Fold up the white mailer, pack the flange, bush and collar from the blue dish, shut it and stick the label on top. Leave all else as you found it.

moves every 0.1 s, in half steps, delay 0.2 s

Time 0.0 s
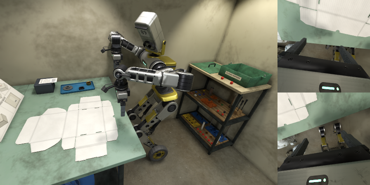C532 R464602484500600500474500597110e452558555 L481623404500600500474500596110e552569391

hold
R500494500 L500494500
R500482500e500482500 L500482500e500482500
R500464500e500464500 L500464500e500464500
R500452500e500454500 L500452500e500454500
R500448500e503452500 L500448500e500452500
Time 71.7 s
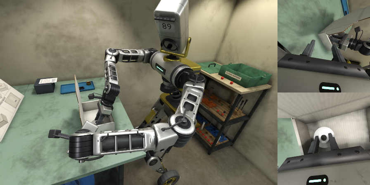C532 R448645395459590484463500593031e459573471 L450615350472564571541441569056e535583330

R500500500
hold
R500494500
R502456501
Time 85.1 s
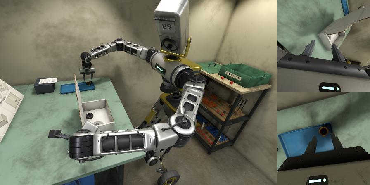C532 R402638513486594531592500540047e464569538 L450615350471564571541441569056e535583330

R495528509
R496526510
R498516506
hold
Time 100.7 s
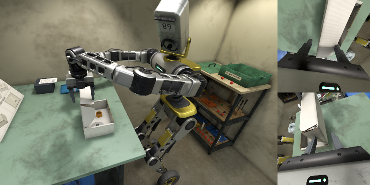C532 R420612425528561426406500465048e456584517 L438601390500600500594499535074e504558364

hold
hold
hold
R493500544507500504500 L504512514499500502479
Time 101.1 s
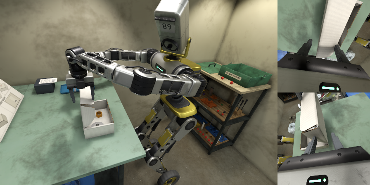C532 R420612425528561426406500465048e456583517 L438601390500600500594499535074e504558364

R488500585515500507497 L510520528499500502476
R484500576514506517497 L519522530
R482504542510512528500 L528522519500500500494e511502478
R479506524508514533500 L535524512e516500472
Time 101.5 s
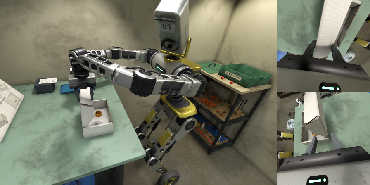C532 R418612438522568430406497467045e458581525 L440604394500600500594500535051e505559362

R478504523508514533497 L536530513500500500497
R478504523508516533500 L538538514499500504500
R479504521510516535500 L538544514496498510500
R480504523510514535500 L535546512491498519500
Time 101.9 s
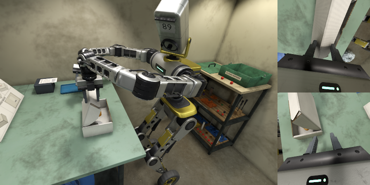C532 R414613443496575434406475477042e462579534 L448609397498600499594503535046e508560356

R479506524508514533496 L529548509489500528500
R476506524508516533500e519488527 L523546507487500534497
R478506523508516533500 L519544506488498535500
R478506523508514533500 L516542503488498532500
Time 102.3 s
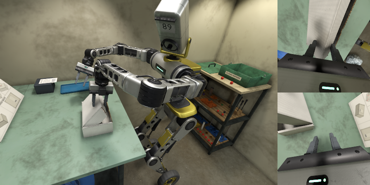C532 R410614448470575441413453484038e466577541 L454617399478597491591524534046e513562349

R478506523510514535496 L511540502488500529500
R478506523510516535500 L508538499488500529500
R478506523507516535500 L510534501492500525525
R476504524507514535500 L517526504500498503500e500508497
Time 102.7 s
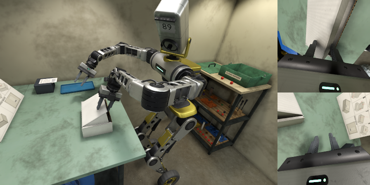C532 R405615453446567450427433489034e468577544 L457624400456588483583547530045e515564346

R478504526510514535496 L525518508507498480500
R479504524510516535500 L522518508511500472500
R478504523508516533500 L518524507509500474500
R478504523508514533500 L510528504507500480500
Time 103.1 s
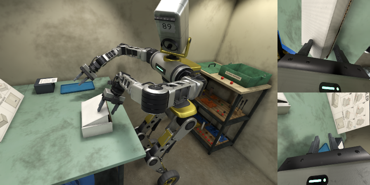C532 R401616458425554461445417492030e470580546 L461629401461591486585541532071e515566346

R475504526508514536496 L507530504505500488500
R468508533508514536500 L503530503502500494500
R455512543505514534500 L502526501
R439518555502508525500 L500516500
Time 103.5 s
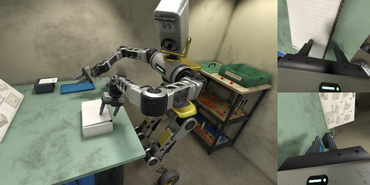C532 R395617464410534472467406491026e470585546 L463635402471595489589531534070e514569346

R425524565498502517500 L500500500
R420528571497500513500 L500464500e505476497
R420528571496500510500 L497426495501500498481e510456498
R420526571496500510500 L484418476505500491500
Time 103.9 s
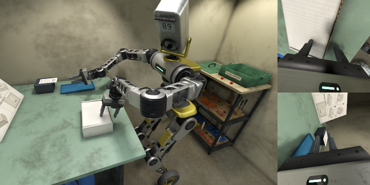C532 R380622477405521475481402493026e472590547 L463634402471595489589531534070e514568346

R420526571496500510500e498524487 L471436454507500482474
R423526568496498510500e491528479 L462460440508500478500
R427524563495498509500 L458476432508500475474
R452520543 L455484427511500472500
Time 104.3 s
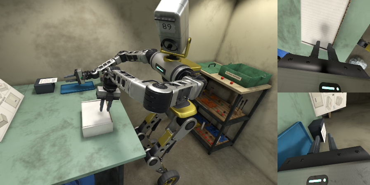C532 R363627492404512474488401495026e471595544 L458620394481598493592520535026e517562344

R481510518 L455486427511500472500
L469492450507500482500
hold
L498500496498500499500
